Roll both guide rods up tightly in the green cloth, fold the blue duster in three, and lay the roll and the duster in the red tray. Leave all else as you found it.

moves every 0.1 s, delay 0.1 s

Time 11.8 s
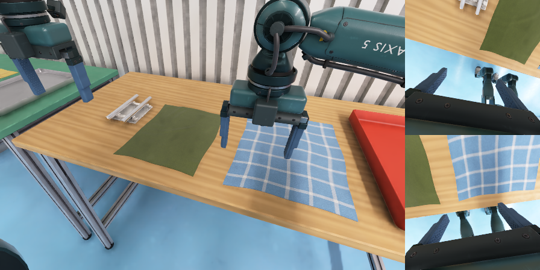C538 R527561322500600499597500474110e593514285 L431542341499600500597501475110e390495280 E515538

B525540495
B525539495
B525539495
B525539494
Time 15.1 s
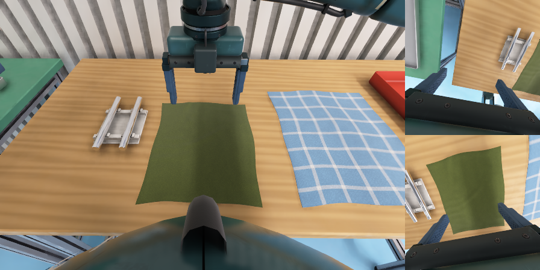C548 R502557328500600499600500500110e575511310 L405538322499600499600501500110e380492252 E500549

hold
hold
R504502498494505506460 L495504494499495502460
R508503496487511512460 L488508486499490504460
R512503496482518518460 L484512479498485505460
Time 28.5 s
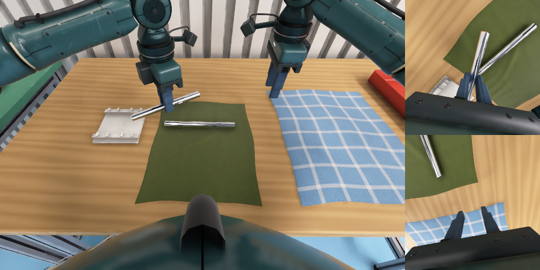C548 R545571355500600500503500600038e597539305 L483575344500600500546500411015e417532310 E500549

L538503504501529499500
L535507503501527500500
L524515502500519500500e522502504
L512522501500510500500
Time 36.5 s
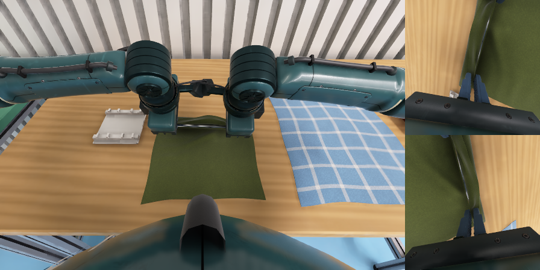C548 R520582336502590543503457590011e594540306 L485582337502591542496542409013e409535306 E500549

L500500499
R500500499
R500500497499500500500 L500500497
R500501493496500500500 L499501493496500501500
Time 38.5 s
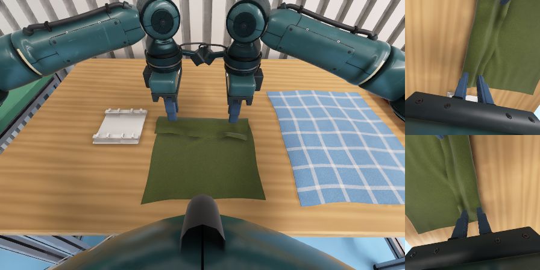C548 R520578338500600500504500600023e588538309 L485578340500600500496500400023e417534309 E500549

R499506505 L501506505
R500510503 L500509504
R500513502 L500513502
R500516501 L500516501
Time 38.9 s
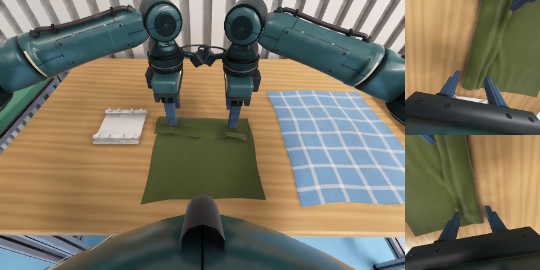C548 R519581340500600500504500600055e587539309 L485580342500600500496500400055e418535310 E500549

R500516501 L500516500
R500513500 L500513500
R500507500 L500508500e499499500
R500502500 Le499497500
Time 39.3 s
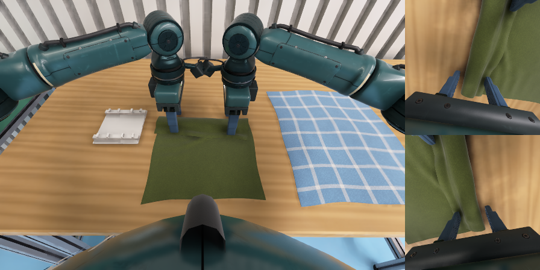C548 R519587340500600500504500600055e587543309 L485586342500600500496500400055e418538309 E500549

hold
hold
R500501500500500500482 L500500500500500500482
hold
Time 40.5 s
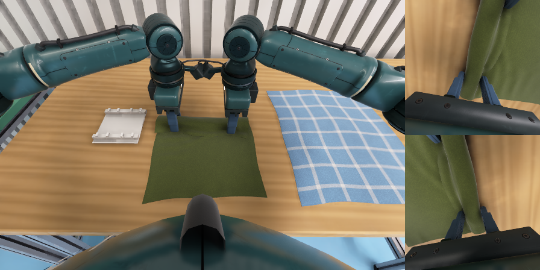C548 R519587339500600503504497600037e588543308 L485586341500600503496503400037e417537309 E500549

R500497495511500500500e508496497 L501497495511500500500
R500498495510500499500e506495498 L500497495510500500500
R499498494509500499500 L499498495509500500500
R499498493508500500500 L499498494508500500500
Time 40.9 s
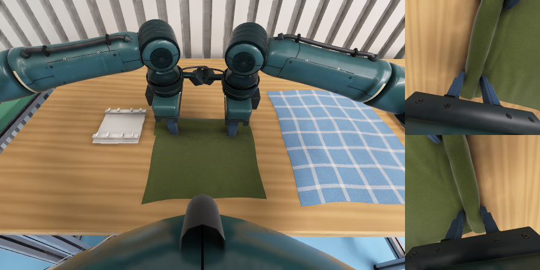C548 R519586337501598518504482598037e591541307 L485585338501598518496518402037e413536308 E500549

R500498493507500500500 L500498493508500499500
R500499491506500500500 L500499491506500500500
R500499490504500500500 L499499490504500500500
R500498492500500500500 L500497493500500500500
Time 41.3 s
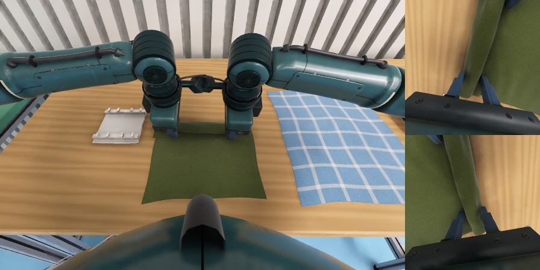C548 R519585334501596528504472596037e593541307 L485584335501596528496528404037e411536307 E500549

R500495496495500500500 L500495496494500500500
R500490501489500500500 L500490500489500501500
R500487502486500500500 L500487502486500500500
R499490502490500500500 L501490502490500500500
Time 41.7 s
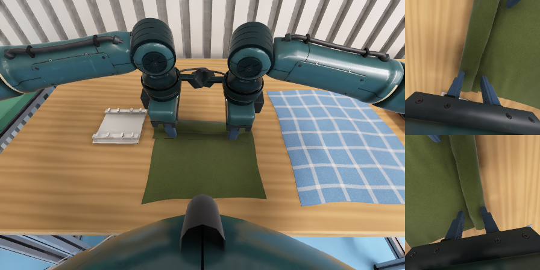C548 R519582333501598518504482598037e592540307 L485581334500598518496518402037e411534307 E500549

hold
hold
hold
R500501499494500501471 L500501500494500500471
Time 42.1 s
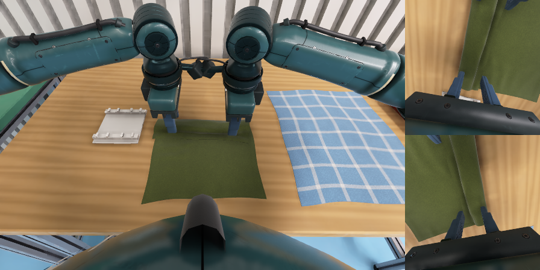C548 R519580333501599512504488599037e591539308 L485579334500599512496512401037e413533308 E500549

R501500500488500501500 L500501501488500500500
R501499510490500501500 L500499511490500500500
R501498521 L501497521
R501501527 L501501526
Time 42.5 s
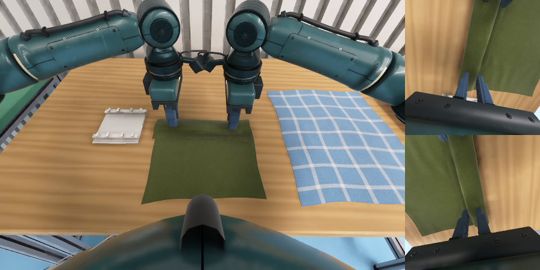C548 R519580336500600500504500600013e589540308 L485579337500600500496500400014e415534309 E500549

R501507525 L501507525
R501510511 L500511511
R500510496 L500510496
R499506484 L499506484e492502497
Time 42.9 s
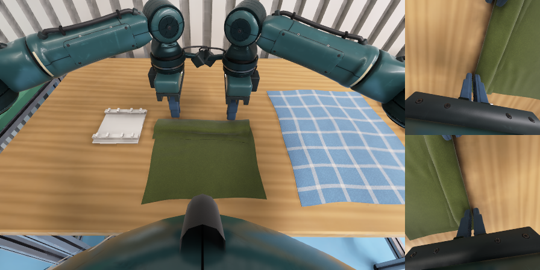C548 R520583343500600500504500600006e586540309 L486582344500600500496500400006e419535310 E500549

R499502478 L499502478e489498496
R500502474e507501497 L499501474
R499502473e507500497 L499501473
R499503473500500499497 L499501474
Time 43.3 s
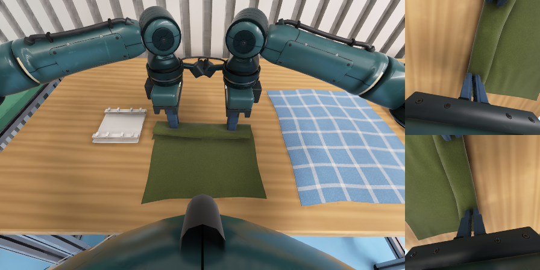C548 R519583334500600501504499600006e589541308 L485583335500600501496501400006e415535309 E500549

R499503476 L499502477
R500504485499500500500 L499502486
R500503494498500500508
L500503499
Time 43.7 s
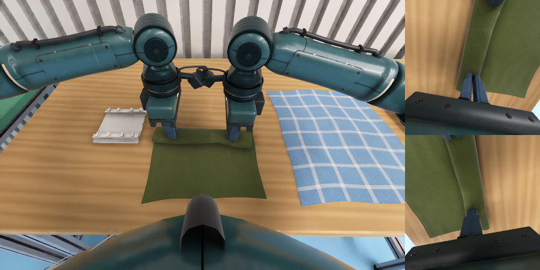C548 R519583326500600501504499600000e591541307 L485582327500600501496501400006e412535308 E500549

R500503501499500500500
R500503500
hold
hold
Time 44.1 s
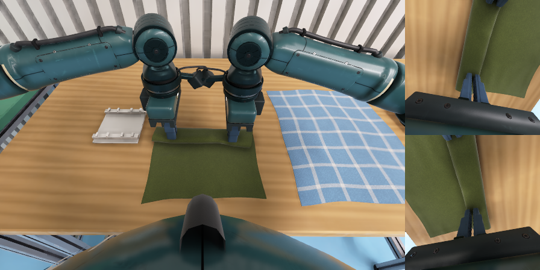C548 R519583326500600501504499600006e591541307 L485582327500600501496501400006e412535308 E500549

hold
R500496499 L500496499
R500490501e501488501 L500490501
R500489511e500481502 L501489511
R501493522e498487502 L501493521
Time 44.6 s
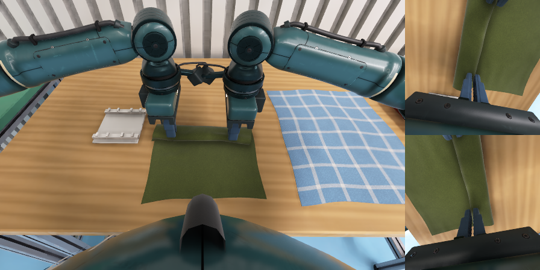C548 R519580326500600500504500600006e591540308 L485580328500600500496500400006e412534308 E500549

R502502527e496496502 L501501527
R501507525 L501507525
R500510512 L500511511
R500509496 L500510496
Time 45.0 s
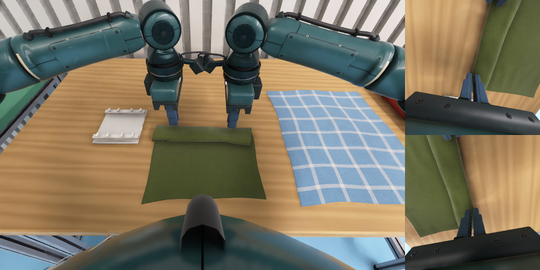C548 R519582336500600500504500600006e589537308 L485581338500600500496500400006e416534309 E500549

R500506483 L499506483
R499503477 L499502477
R498502473 L499501473
R499502471 L499501472
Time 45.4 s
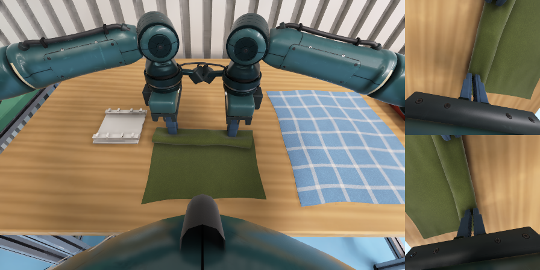C548 R519583329500600501504499600006e591538308 L485583330500600501496501400006e414535308 E500549

R499504471 L499502473
R499502476 L499501476
R500496485 L500495485
R500490495 L500489496
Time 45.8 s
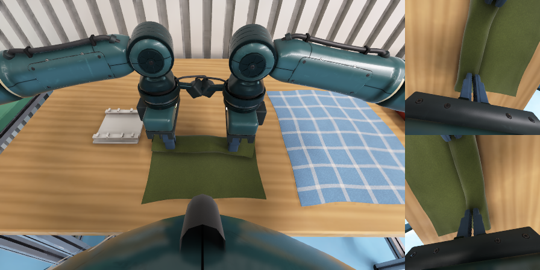C548 R519583318500600501504499600006e593539307 L484583320500600500496500400006e411536307 E500549

R500488510 L500488511
R501493522 L501493522
R501501528 L501501527
R501507525 L501507525
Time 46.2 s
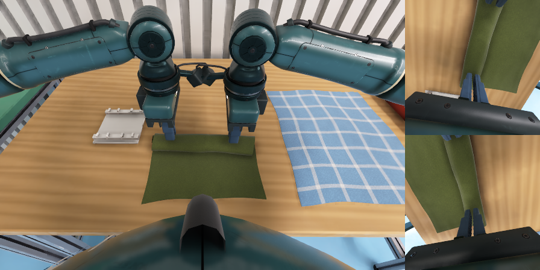C548 R519580324500600500504500600006e592537307 L485579325500600500496500400006e412534307 E500549

R501510511 L500511512
R500510496 L500510496
R499506484e505500498 L500506483
R499502477 L499502477e494500497
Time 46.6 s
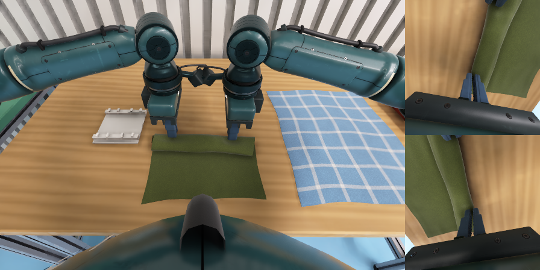C548 R519583327500600500504500600005e591539308 L485583328500600500496500400006e413536308 E500549

R500502473 L499501473e494499497
R499503471 L499501472e494500497
R499503472 L499502473e494501497
R499504476 L499502476
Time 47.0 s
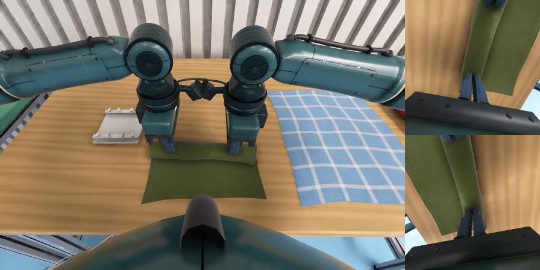C548 R518583316500600501504499600006e593538307 L484583317500600501496501400006e410536307 E500549

R500503486 L499502486
R501503494
hold
L500502500
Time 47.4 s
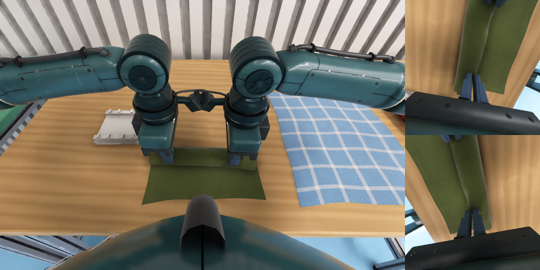C548 R518584311499600501504499600006e593539307 L484584312500600501496501400006e409537306 E500549

R501502499 L500500500
R500496499 L500495499
R500490501 L500489501
R501489512 L501488511
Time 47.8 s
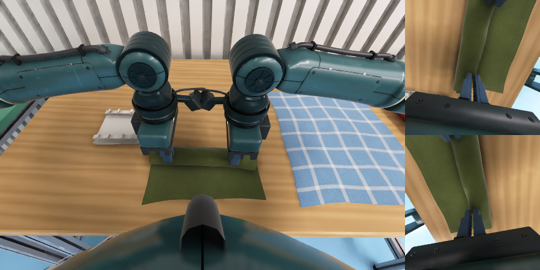C548 R518582310500600500504500600006e593539307 L484582311500600500496500400006e409537306 E500549

R501494523 L501493523
R501501529 L501501530
R501507527 L501507527
R501510513 L500511512
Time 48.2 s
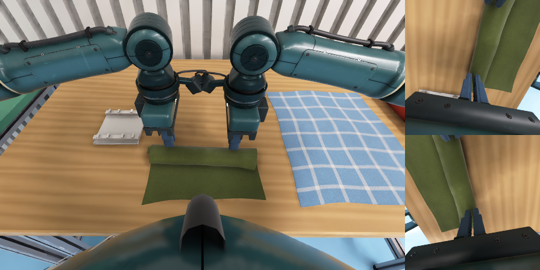C548 R519581320500600500504500600006e593537307 L485580321500600500496500400006e411535307 E500549

R500510496 L500510496
R499506483 L499506483
R499503476 L499502477
R499503472 L499502473
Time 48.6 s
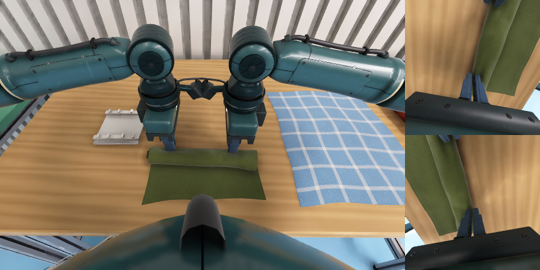C548 R518584318500600500504500600005e593539307 L484583318500600500496500400006e411537307 E500549

R499503471 L499502472
R499503472 L499502472
R500502475 L499501476
R500496483 L500495485
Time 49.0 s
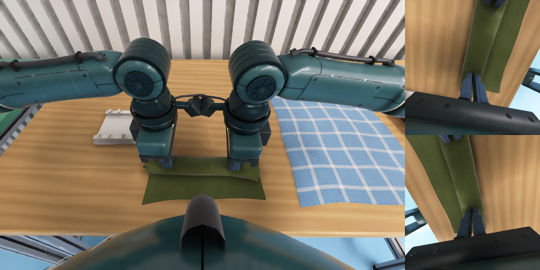C548 R518584306500600501504499600006e593540307 L484583307500600501496501400006e409538306 E500549

R500490495 L500488496
R500489510 L500488510e501490501
R501493522 L501493522
R502501528 L501501528
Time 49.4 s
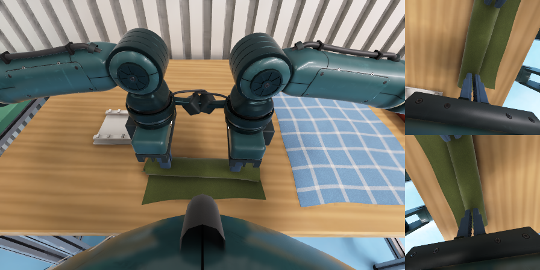C548 R518580307500600500504500600006e593539307 L484580308500600500496500400006e409536306 E500549

R501507526 L501508526
R500510512 L500511512
R500510495 L500510495
R500506482e501500499 L499506483
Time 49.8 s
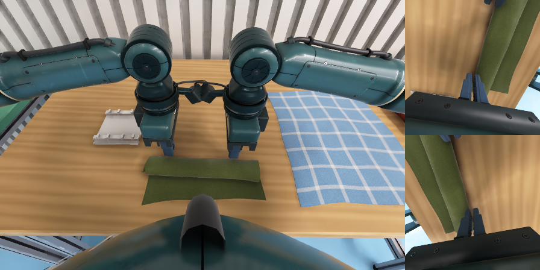C548 R518583314500600500504500600006e593539307 L484583315500600500496500400006e410537306 E500549

R499502477 L499502477
R499503473 L499501473
R499503470 L499501471
R499503471 L499502472
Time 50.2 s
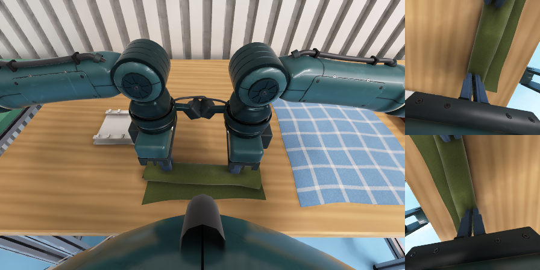C548 R518584304500600500504500600006e593539307 L484583305500600500496501400006e409538306 E500549

R499502475 L499501476
R500497484 L500496485
R500491495 L500490496
R500490510 L501488510
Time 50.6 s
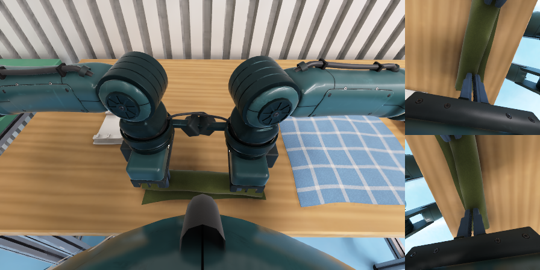C548 R518582296500600500504500600006e592540307 L484582297500600500496500400006e409538306 E500549

R501493522 L501493522
R502501528 L501501528
R501507526 L500508526
R500510511 L500511511
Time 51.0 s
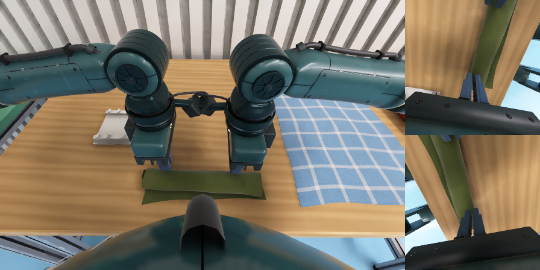C548 R518581305500600500504500600006e593538307 L484580306500600500496500400006e409536306 E500549

R500509495 L500510496
R500506483 L500505483e498499499
R499503476 L499502476
R498502472 L499502473
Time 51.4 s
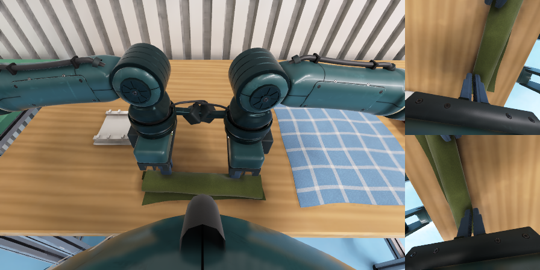C548 R518585302500600500504500600005e593541306 L484584303500600500496500400006e409539306 E500549

R498502471 L499502472
R499503472 L499502473
R500503475 L499502475
R500504484 L500502484
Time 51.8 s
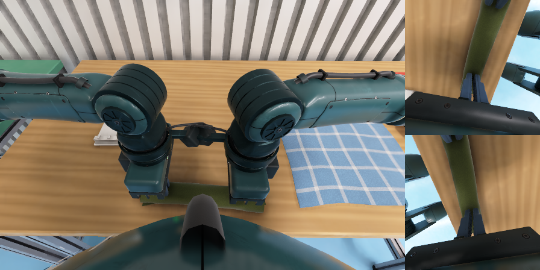C548 R517584291499600501504499600006e591541308 L483584293501600501496501400006e409538306 E500549

hold
hold
L500503500
R501502500 L500500500
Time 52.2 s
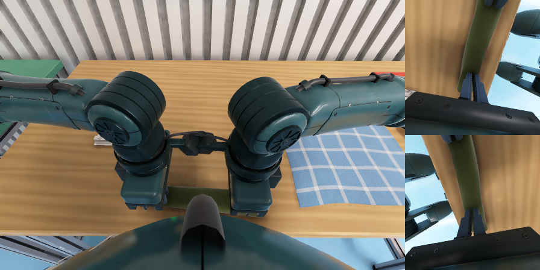C548 R517584288499600501504499600006e589541308 L483584290500600501496501400006e410539306 E500549

R501488500e500487502 L500487501
R501474504e503470502 L500473504
R503471518e508470498 L498470517
R506478533e507486497 L496477533e491478495
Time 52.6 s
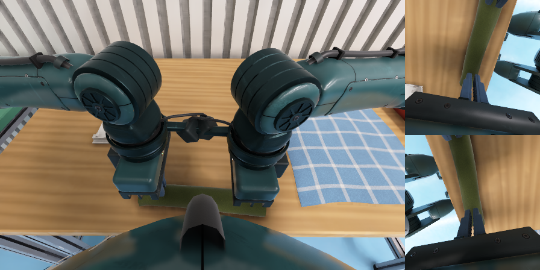C548 R518576290500600500504500600006e590534309 L483575291500600500496500400006e410535307 E500549

R508490544e514497493 L494490545e490483494
R509498550e513500493 L493498550e491492495
R510501552501499500500 L493502551
R510502551 L493503552
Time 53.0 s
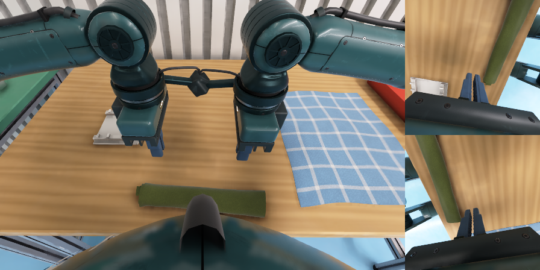C548 R521572309500600499504501600006e595531306 L481572310500600500496500400006e407528305 E500549

R510502552 L493503552501499500500
R509502552 L493502551501499500500
R509502552 L494502551
R509502552 L494503552
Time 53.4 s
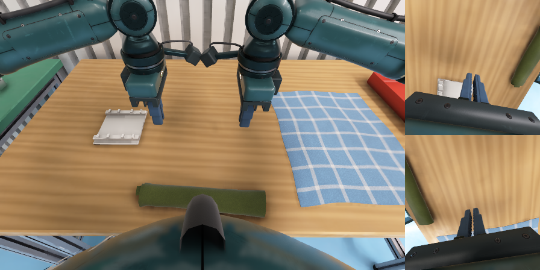C548 R525573331500600500503500600006e596532306 L478572332500600500497500400006e408530305 E500549

R509503552 L494503552e517496508
R509502552501499500500 L493503551
R509502550 L494502550501499500500
R508502546 L495503545
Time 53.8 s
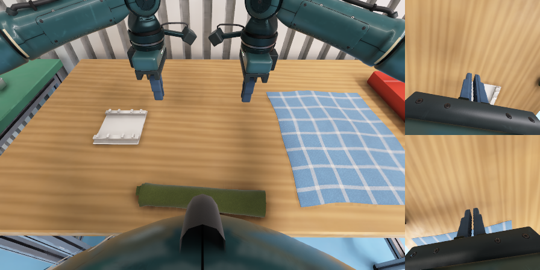C548 R529574353500600499502501600006e590532308 L475573355500600499497499400006e415529309 E500549

R506501536 L496502535
R503500525e486493504 L497502524
R501500513 L499501513
hold
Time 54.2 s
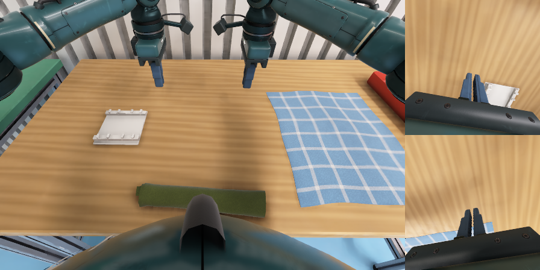C548 R531575367500600500502500600006e582530311 L473574368500600500498500400006e424529312 E500549

hold
hold
hold
B499498500
B499495500
